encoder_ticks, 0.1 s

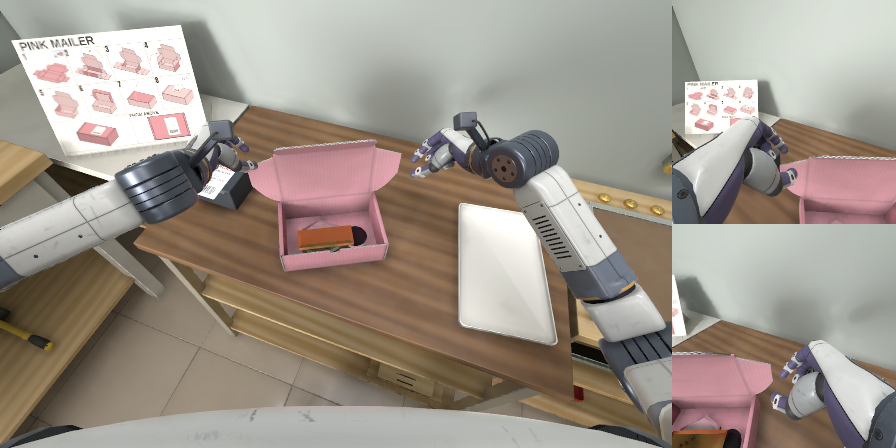R joints 26 36 -23 106 42 -61 54, 608 -168 188, 15 60 -79, 98 -19 4, 13, tips 15 27 124, 15 66 125, 6 44 74, -10 40 66, -21 39 60. L joints 48 55 -59 127 14 -67 109, 567 165 250, 46 -46 -76, -85 -46 -23, 14, tips 15 -27 124, 15 -67 125, 7 -44 74, -10 -40 66, -22 -39 60. Torso joints 776. Base. Head 0 55. Camera 122 0 657, 58 0 -81, 0 -100 0
2347,2455,1786,3258,2530,1358,2665,13,15,27,124,15,66,125,6,44,74,-10,40,66,-21,39,60,2590,2675,1372,3497,2202,1281,3286,14,15,-27,124,15,-67,125,7,-44,74,-10,-40,66,-22,-39,60,776,0,0,2048,2047,2668

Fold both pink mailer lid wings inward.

2374,2417,1801,3222,2536,1342,2715,14,15,26,124,15,67,125,7,44,75,-10,41,66,-21,39,60,2552,2713,1405,3409,2333,1415,3314,13,15,-26,124,15,-67,125,7,-44,75,-10,-40,65,-21,-39,60,776,0,0,2048,2047,2668
